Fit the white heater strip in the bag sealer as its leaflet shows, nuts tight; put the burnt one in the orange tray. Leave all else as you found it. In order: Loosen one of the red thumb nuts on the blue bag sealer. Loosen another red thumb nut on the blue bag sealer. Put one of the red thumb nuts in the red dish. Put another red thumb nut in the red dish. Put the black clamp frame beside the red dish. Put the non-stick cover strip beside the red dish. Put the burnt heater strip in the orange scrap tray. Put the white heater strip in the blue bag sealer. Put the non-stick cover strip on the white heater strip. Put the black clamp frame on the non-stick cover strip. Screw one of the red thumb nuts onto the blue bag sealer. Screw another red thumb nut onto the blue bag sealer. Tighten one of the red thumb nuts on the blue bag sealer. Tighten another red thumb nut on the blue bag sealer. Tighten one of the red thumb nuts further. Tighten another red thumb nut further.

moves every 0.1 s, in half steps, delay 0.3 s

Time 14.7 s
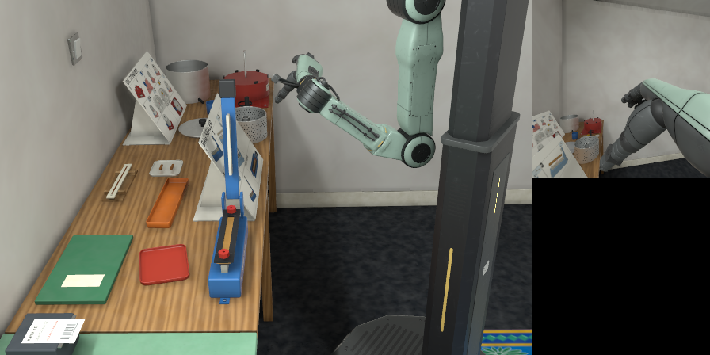C527 R511634664457553573542440568115t519487648i527625649m505626650r484626645e598671620

R478506390502470488500
R476510388503470486500
R476512388503470486500
R474514389503468486500
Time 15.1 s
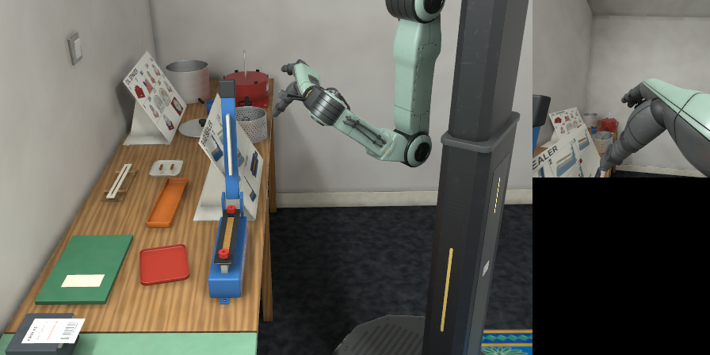C527 R506634640447554566523434572115t519487648i527625649m505626650r484626645e595672621

R474518391505464485500
R471524393505462485500
R467530396503460482500
R462536399504458480500
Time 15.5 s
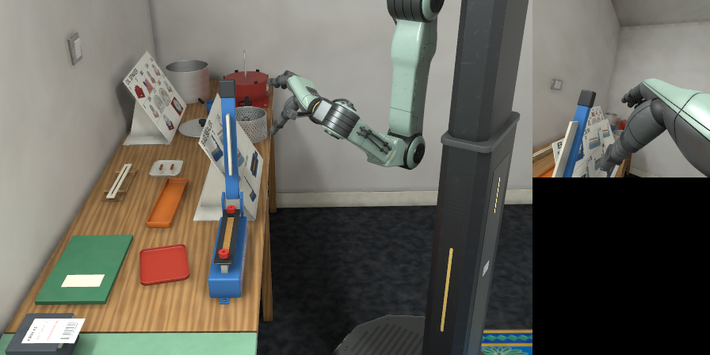C527 R499636615439557555499430572115t519487648i527625649m505626650r484626645e590672617

R457542404504456480500
R451550412506452477500
R448556419506450477500
R447564427507450475500
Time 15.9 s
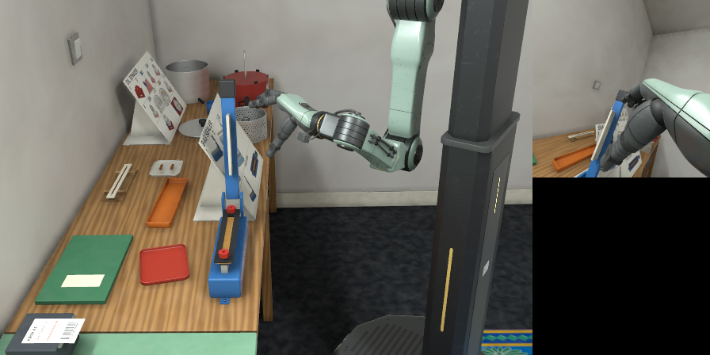C527 R491643591432563538470429564115t519487648i527625649m505626650r484626645e588671613

R443570436509450475500
R441574446509452475500
R441580454509452475500
R440586464511454476500
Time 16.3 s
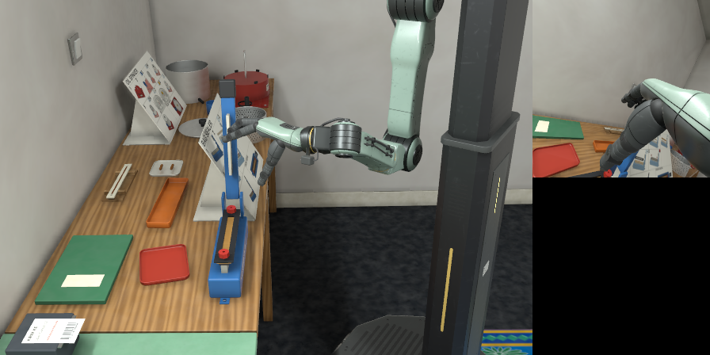C527 R480656573435574519438434542115t519487648i527625649m505626650r484626645e588671613

R448580476510460479500
R466560487505474487500
R484536497501488494500
R496518501498496498500
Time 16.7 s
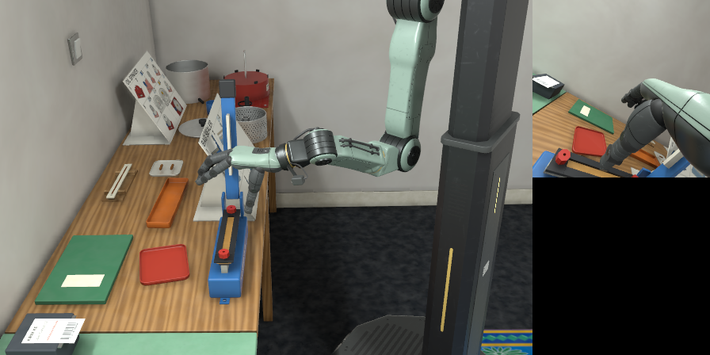C527 R466675562447585504415447508115t519487648i527625649m505626650r484626645e586671613

hold
hold
R502502500500500500500
Rt503501501i500502499
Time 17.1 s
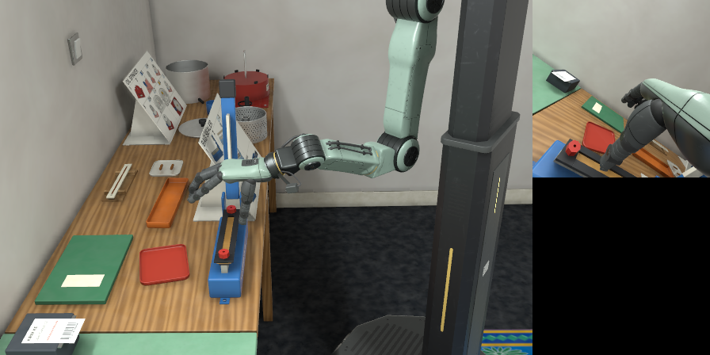C527 R463680561450587502413450503115t519487648i527625649m505626650r484626645e585671613

Rt533521503i501508497m500507499r500502499
Rt564556491i504527486m500524496r499514495
Rt568590468i506542472m500545483r496531486
Rt531605446i506538470m501541480r495537479
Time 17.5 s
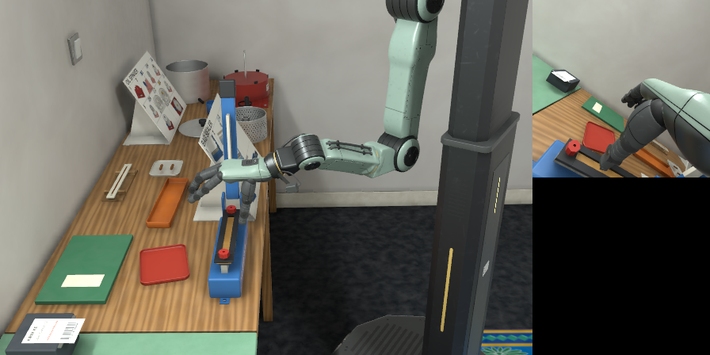C527 R463680561450587502413450503115t522488648i527625649m505626650r484626645e586671613

Rt490585450i504525476m501531478r496525483
Rt476549470i502510489m500515487r498512490
Rt488516490i500500499m500507494r499506495
Rt494497504i494481517m499485512r499498502
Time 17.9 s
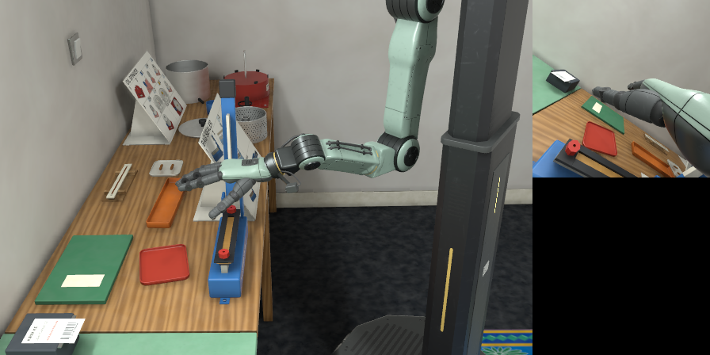C527 R463680561450587502413450503060t595590610i533665624m506672633r480661629e585671613

Rt492479514i489447531m499428527r501462520
Rt480463514i490412527m501383496r505403509
Rt466451504i496414511m503394455r508389462
Rt464454493i499446499m502442445r507424438
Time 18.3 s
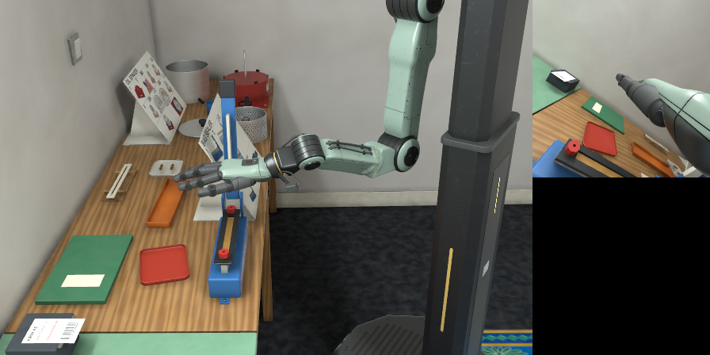C527 R463680562450587502413450503028t574617595i530656632m505672632r478666624e585671613

Rt474468493i500482497m501485468
Rt485483496i500496499m501496490
Rt491493496i499502501m500500494r500500495
R502502502500502500500t491491498i499504500
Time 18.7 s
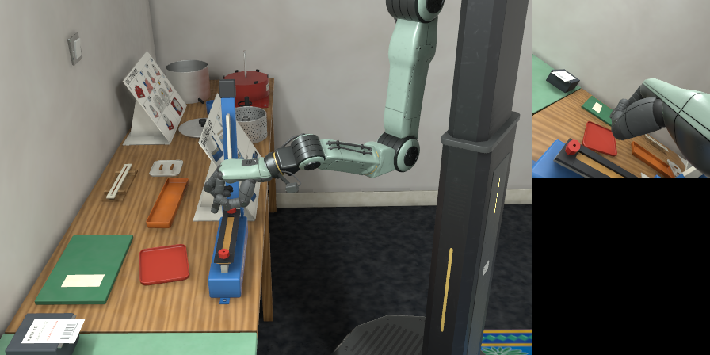C527 R464680561450587502413450503000t540565603i523557649m507553598r486549590e586671613

R506506511500510500500t491492497i498509501m500501497
R511512527502520502500t491492498i497512502
R518520544504532503500t493495498i498511502
R524526555504542503500t496496498i498507502
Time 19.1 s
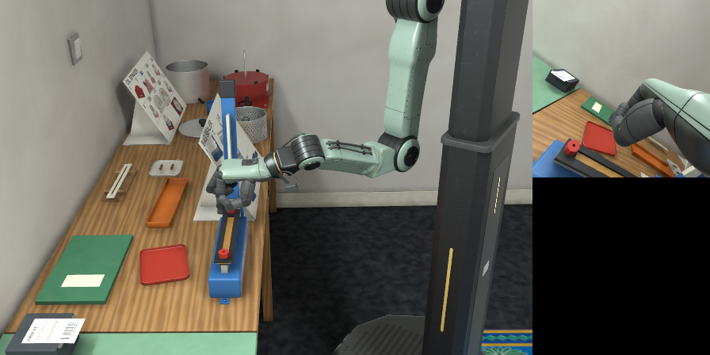C527 R463680562450587502414450504000t540562603i525546644m507552590r486549580e586671613

R525526562503548505500t497497497i499500501
R523526563503550505500i500497500
R522528565504550503500t499500498
R522528565504550503500t499501499
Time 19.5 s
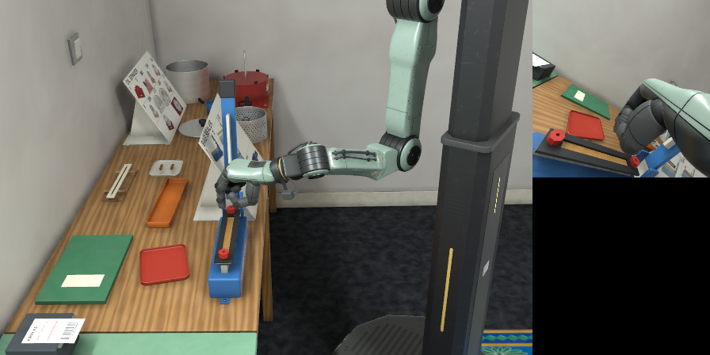C527 R468685575451585519420447530000t529552599i522563649m508552590r486549580e587671614

R522526565504550503500i500499500
R520530567504550503500t499501499i499502502
R518538568504548503500i500499501
R513544561504538503500i500500501
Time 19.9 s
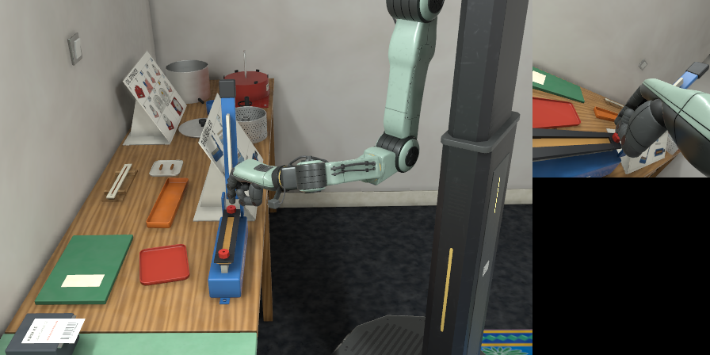C527 R473691591459583537438445556000t528552597i523559648m508552590r486549580e584671611

R506548536502520500500i500497499
R502544513502508498500
R502530502502506498500
R502516498500506500500
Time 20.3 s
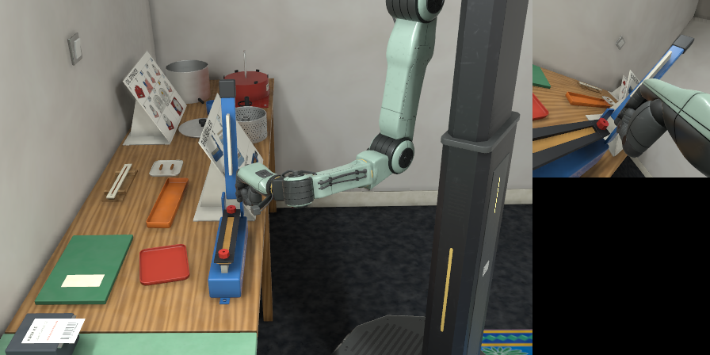C527 R476699603468582548455443569000t527553597i523559649m508552590r486549580e581671610

Ri500499500
Ri500501500
hold
hold
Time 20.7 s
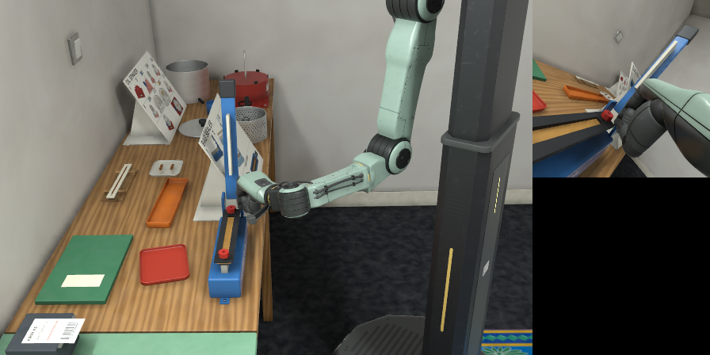C527 R476704604470582549458442570000t527553597i523557649m508552590r486549580e579670608

hold
hold
R502502498
hold
R503502496
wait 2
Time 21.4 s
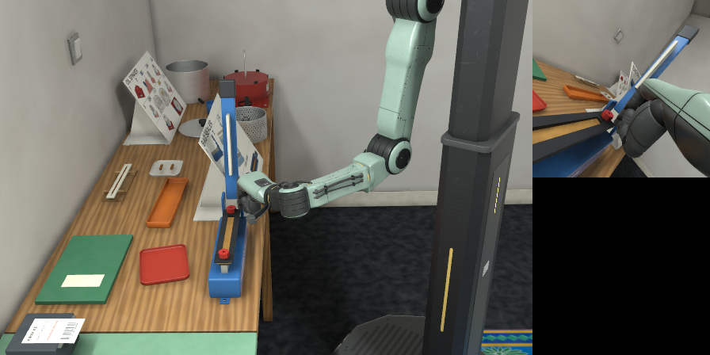C527 R476704604470582549458443570000t527552597i523556648m508552590r486549580e579670608

R486502512
R470504521
R465504516
R464502506500500500500
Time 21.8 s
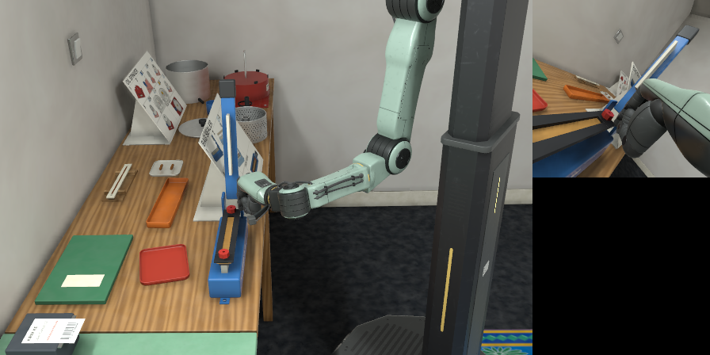C527 R474704605470582549458443570000t527552597i523556648m508552590r486549580e578670608

R465502489i500502501
R470502474i500502501
R482502464
R497500463i500498499
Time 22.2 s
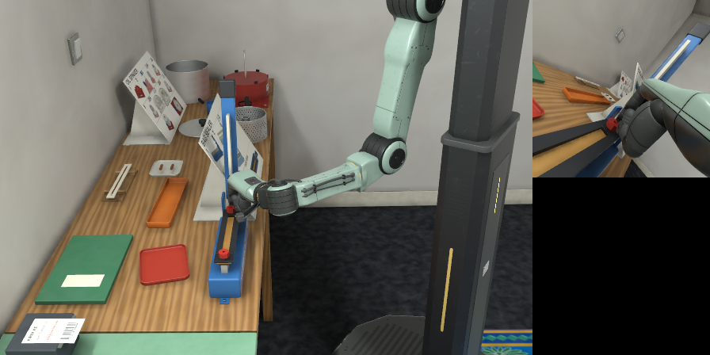C527 R468705608471582549458443570000t527552597i523558649m508552590r486549580e575669607

R512500468i500497499
R523500474i500497499
R534500484
R542500496i500496499
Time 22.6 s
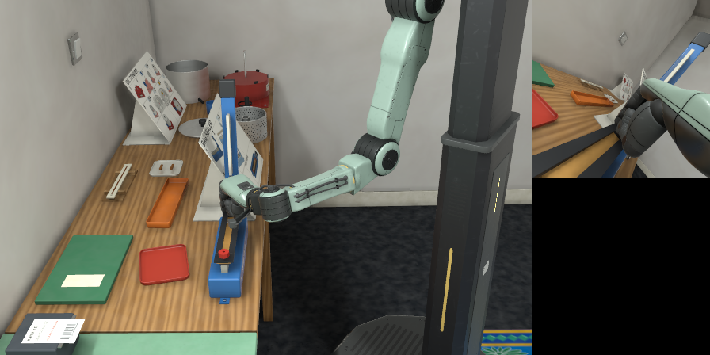C527 R465705601471582550458443570000t527553596i523562650m508552590r486549580e570668602

R546500515
R537502529i500497499
R518502534i499501500
R502504535i499502501
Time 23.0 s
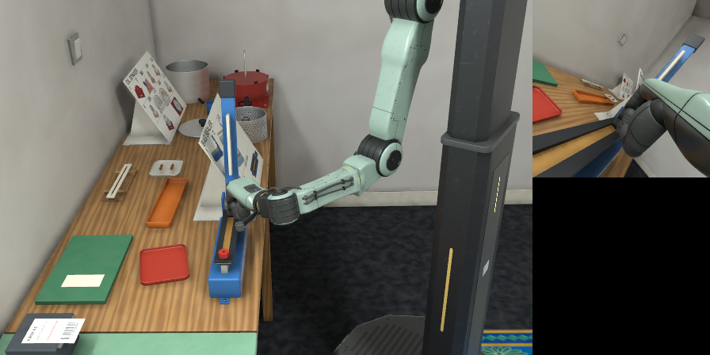C527 R470705598470582549457443570000t527553596i523556648m508552590r486549580e572668602

R486504530
R475502524
R467502512i499505502
R460502499i499506502
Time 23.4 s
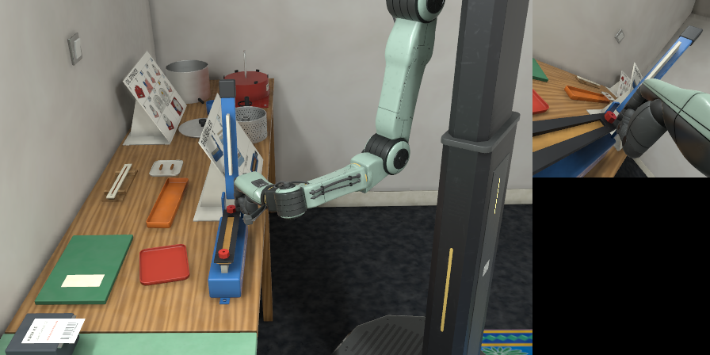C527 R473704605471582549458443570000t527552597i524553647m508552590r486549580e577670607

R465502481
R477502469
R494500464i500499500
R509498465i500498499
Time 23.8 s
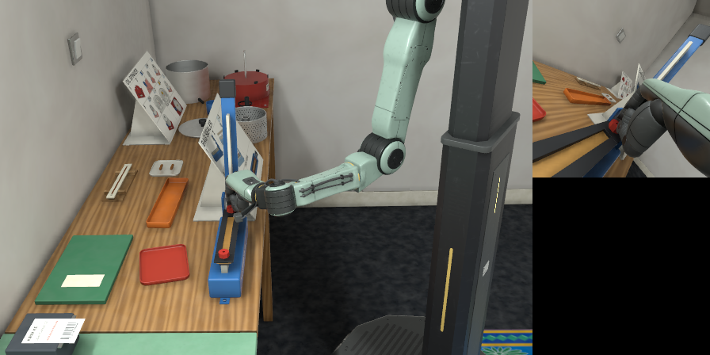C527 R467705607471582549458443570000t527553596i523560650m508552590r486549580e574669606

R520500469i500497499
R531500477i500497499
R540500491i501495498
R545498508i500497499
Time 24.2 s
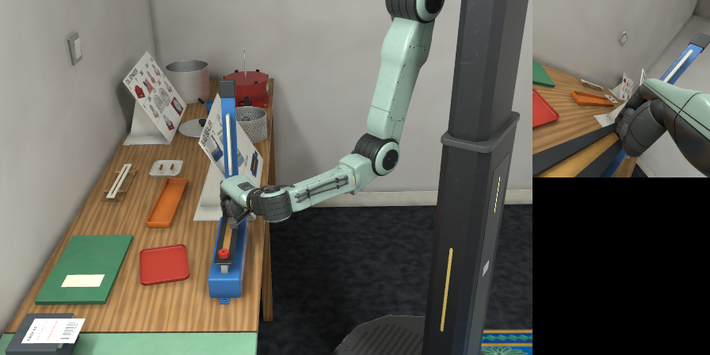C527 R465705599470582549458443570000t527553596i522562650m508552590r486549580e570668602

R542502526i499499500
R524500533
R506502536i499502501
R492504533i499504501
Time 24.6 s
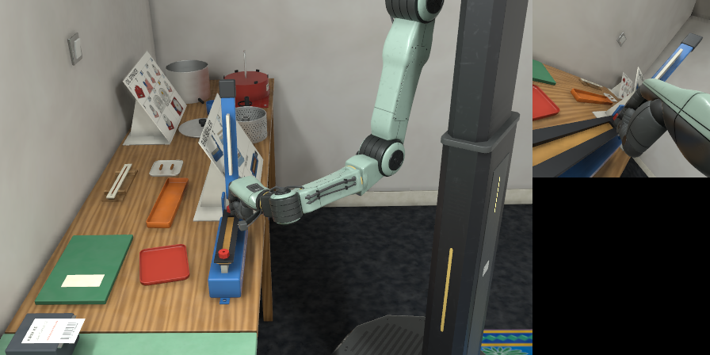C527 R472704599470582549458443570000t527553596i524555648m508552590r486549580e573669603

R479502527i499503501
R470502517i499504501
R461502501i499503501
R462502487i499503501
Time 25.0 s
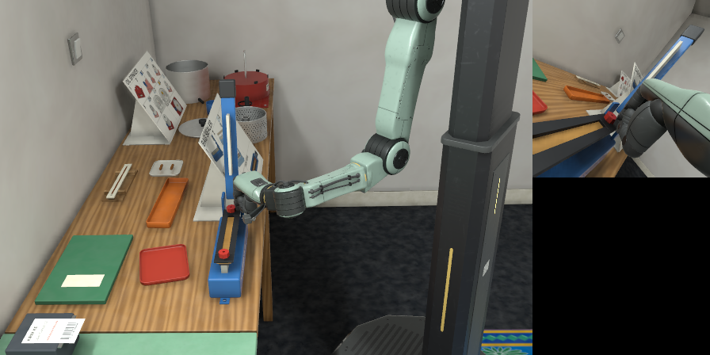C527 R473704606471582549458443570000t527552597i524554648m508552590r486549580e577670607

R471502470
R487500463
R503498464i500497499
R516500468
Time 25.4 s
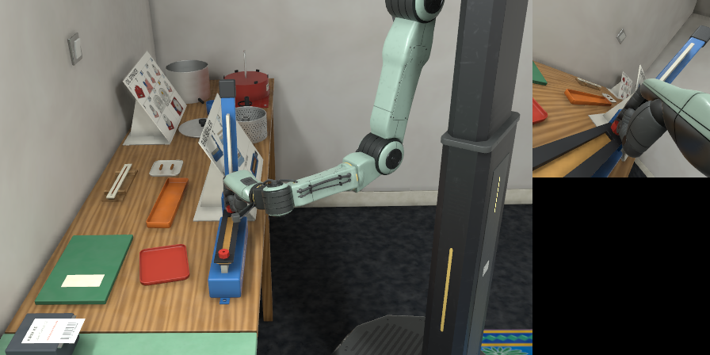C527 R466705606471582549458443570000t527553597i523560650m508552590r486549580e573669606

R527500477
R537500489
R544500504i500496499
R547502521i500496499
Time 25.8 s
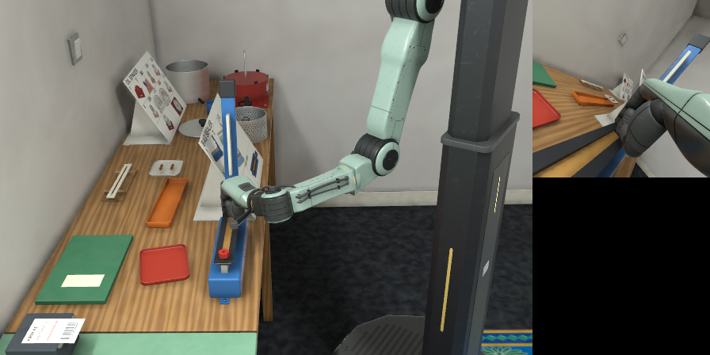C527 R466704599470582549458443570000t527553596i522562650m508552590r486549580e570668602

R531500530
R518502534i499501500
R512504523
R511502506i500502501
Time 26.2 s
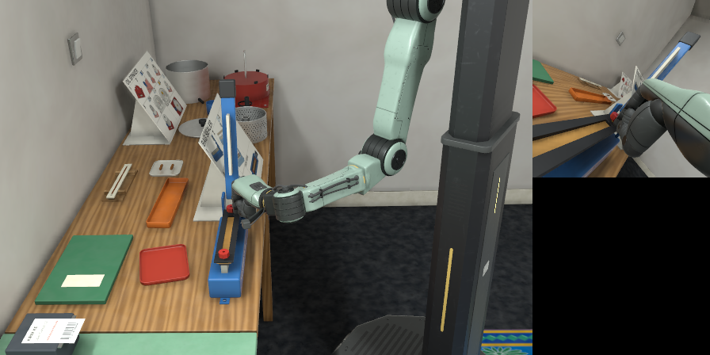C527 R473704600470582549458443570000t527553596i524555648m508552590r486549580e575669604

hold
hold
R502502500
hold
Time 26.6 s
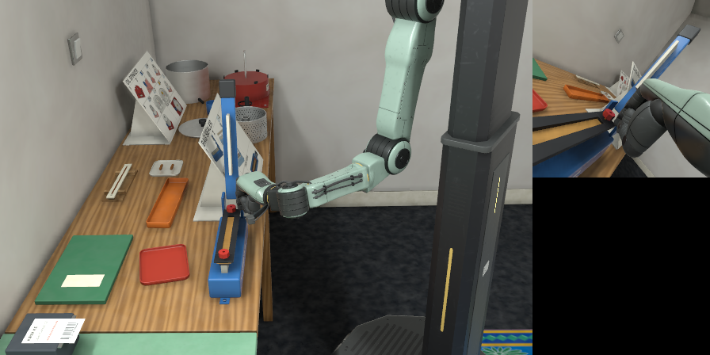C527 R475704604471582549458443570000t527553596i523557649m508552590r486549580e579670608

R498502500
R486500508
R472500517
R469500515
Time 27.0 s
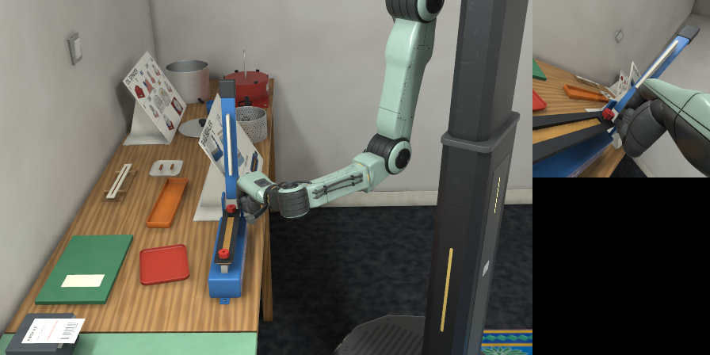C527 R475704604471582549458443570000t527553596i523558649m508552590r486549580e579670608

R466502506500500502500
R467502492
R471500480i500498499
R483500470
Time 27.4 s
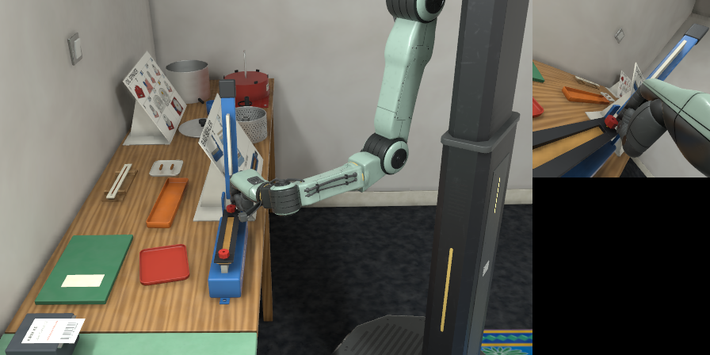C527 R469704608471582549458443571000t527553596i523559650m508552590r486549580e575669607

R494500464
R508500467i499500500
R518500471i499500500
R528500479i500499500
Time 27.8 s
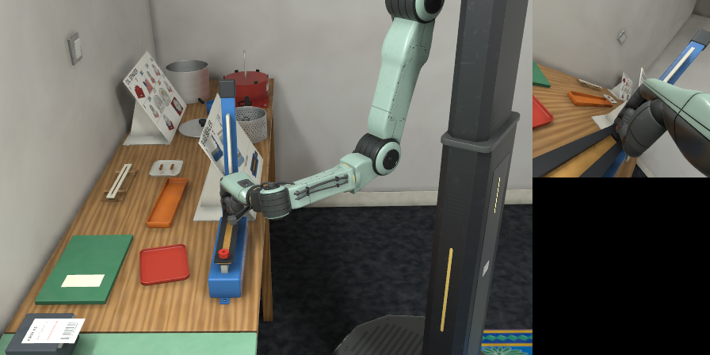C527 R464704603471582549458442570000t527553596i523560650m508552590r486549580e571668604

R538500491i500495499
R544502506i500494498
R545502523i500494498
R527500529i501495498
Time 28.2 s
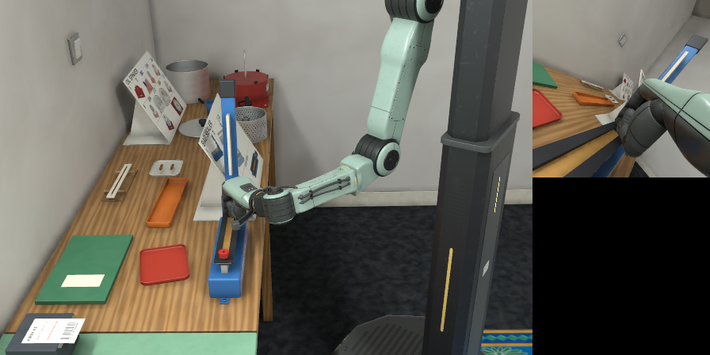C527 R466704597469582549458443570000t527553596i523562650m508552590r486549580e570668602

R510502532i500497499
R496504532i499501500
R485502528i499503501
R474502520
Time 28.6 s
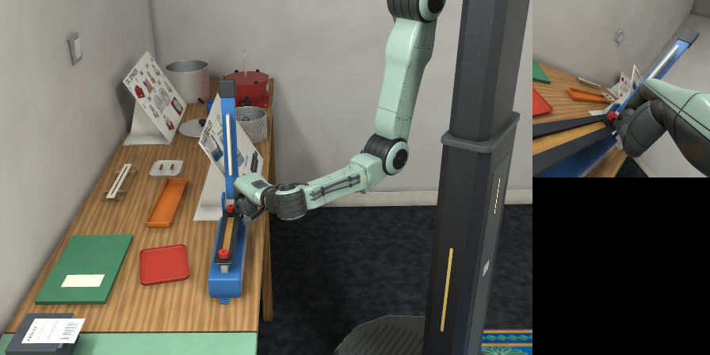C527 R474704602470582549458443570000t527552597i524552647m508552590r486549580e576669605

R464500508
R459502490i499503501
R464502475i499503501
R480500464i499502501
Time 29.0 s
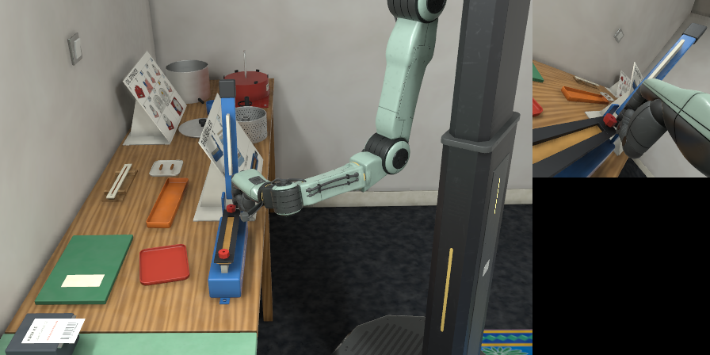C527 R471704608471582549458443571000t527552597i524555648m508552590r486549580e577670608

R495498460
R507500463i500498499
R514500466i500499500
R527500475
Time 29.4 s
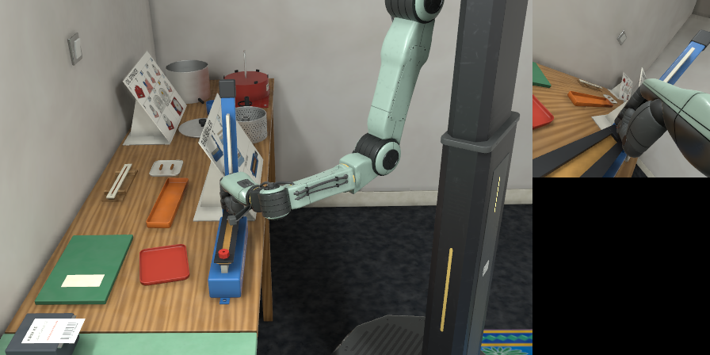C527 R464704603471582549458442570000t527553596i522561650m508552590r486549580e571668604

R539502485i500497499
R546502505i500497499
R543502522i500497499
R528502534i500498500
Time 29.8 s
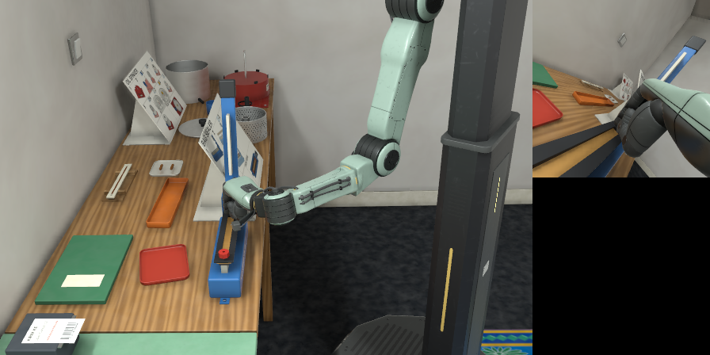C527 R469704596470582549458442570000t527553596i523560650m508552590r486549580e571668602

R513504537i500499500
R506504523
hold
hold
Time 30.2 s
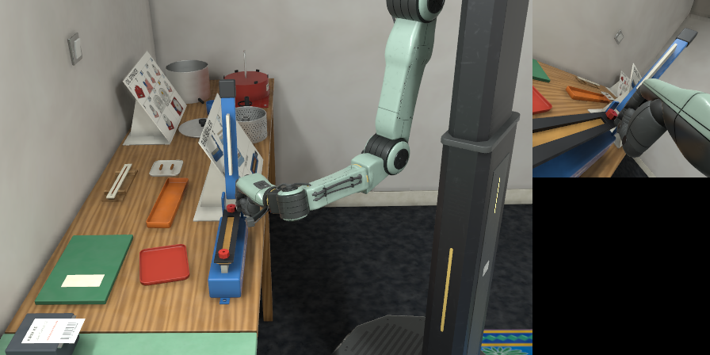C527 R475704602470582549458443571000t527553596i523558649m508552590r486549580e577670606

hold
R500486498
R501470494
R500452476500496500500
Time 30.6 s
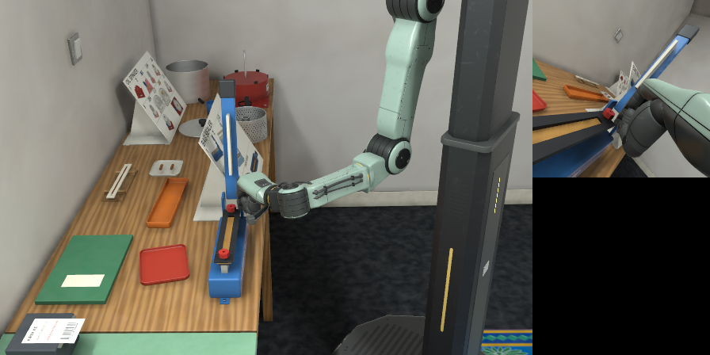C527 R476704604471582549458443570000t527553596i523557649m508552590r486549580e579670608

R501442453498488498500
R497462426498480498500
R497490408496476497500
R494504399497474495500
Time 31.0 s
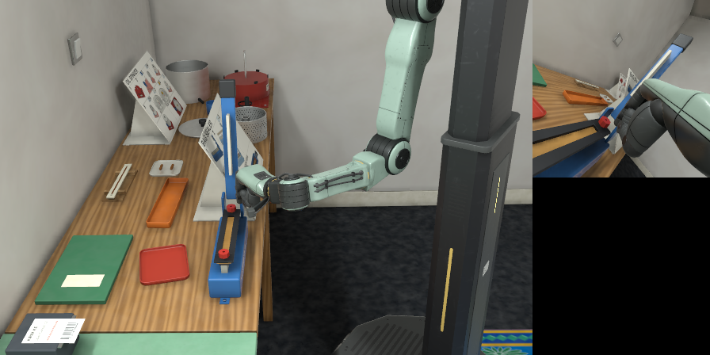C527 R475695599469583547455444569000t527553596i523557649m508552590r486549580e578670607

R495508397497472495500
R497510398494472497500
R497510398494472497500
R496518404494474497500
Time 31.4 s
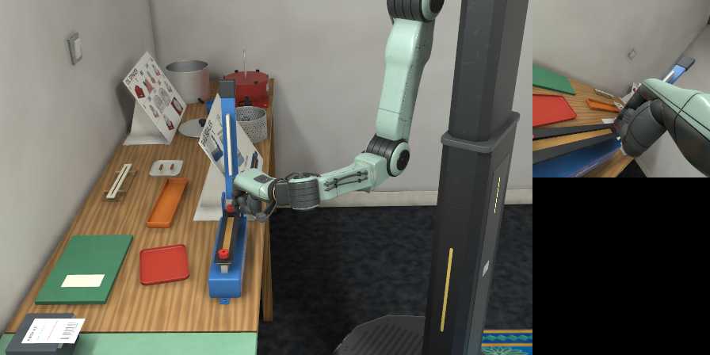C527 R474693580464584540443446561000t527553596i523557649m508552590r486549580e577669603

R496530414496478497500
R498540447496486497500
R499544482
R502534498498496500500
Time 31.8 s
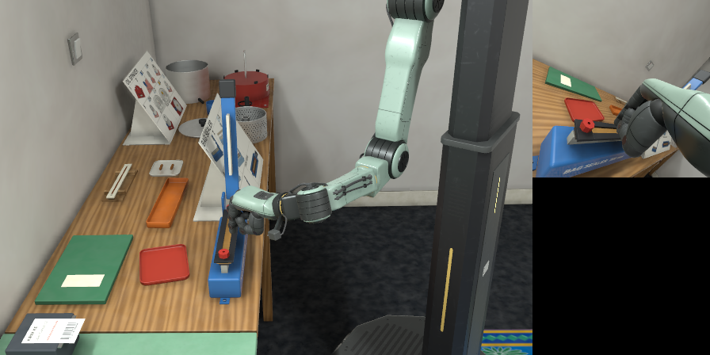C527 R472696558459586531431449550000t527553596i523557649m508552590r486549580e575668596

R504520501498494500500
R502510500
hold
hold
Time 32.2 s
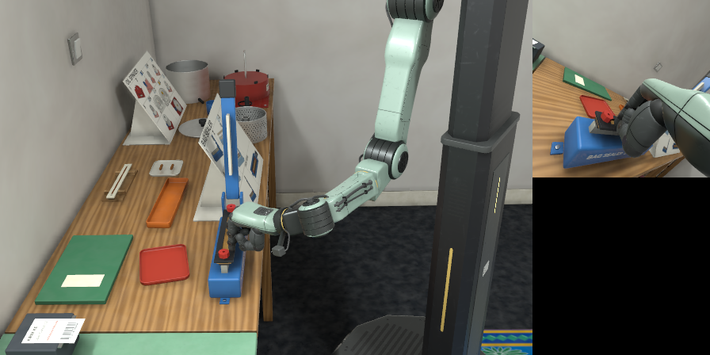C527 R472704554458586528427450547000t527553596i523557649m508552590r486549580e574667594

hold
R486502501
R469504502502498500500
R462504497
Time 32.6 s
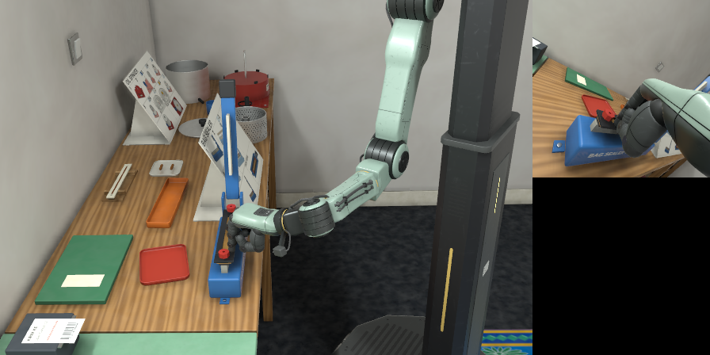C527 R472704554458587526427450546000t527553596i523557649m508552590r486549580e575667595

R468502488
R474502475
R484500466
R501500464
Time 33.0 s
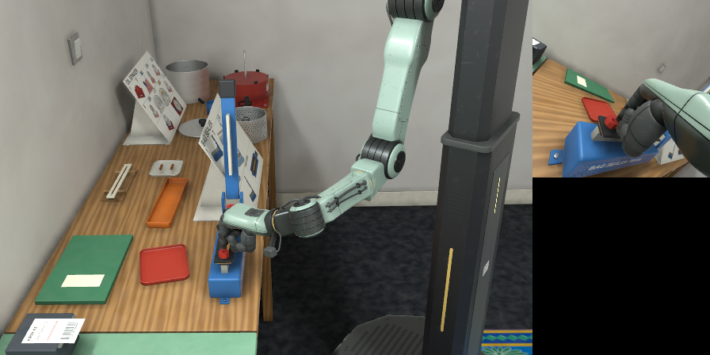C527 R466705554458587527426450546000t527553596i523559649m508552590r486549580e572666593

R515500464
R525500474i501496499
R534500484
R536502501i501494498
